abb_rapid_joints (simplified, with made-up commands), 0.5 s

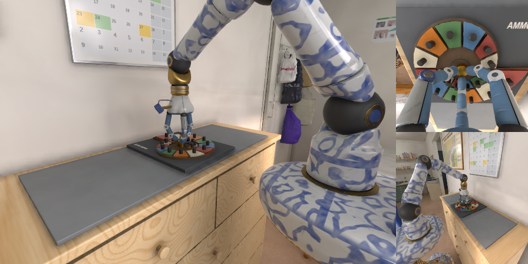R joints -52 36 -51 101 31 59 19, 505 111 60, -1 -1 -100, 87 -50 0, 17, tips 0 -17 145, 15 9 145, -14 8 145. Torso joints 535. Base. Camera 30 575 266, 63 -73 -27, -76 -65 2
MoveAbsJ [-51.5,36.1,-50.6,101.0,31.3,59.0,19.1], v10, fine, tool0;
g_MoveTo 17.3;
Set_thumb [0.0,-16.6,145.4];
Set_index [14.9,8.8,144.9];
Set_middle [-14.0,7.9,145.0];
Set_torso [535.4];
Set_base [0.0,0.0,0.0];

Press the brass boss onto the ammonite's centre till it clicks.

MoveAbsJ [-51.8,35.4,-51.1,100.5,30.4,60.2,19.7], v20, fine, tool0;
g_MoveTo 9.2;
Set_thumb [0.0,-11.1,146.6];
Set_index [10.8,6.5,146.4];
Set_middle [-9.6,5.7,146.4];
Set_base [0.0,0.2,0.0];
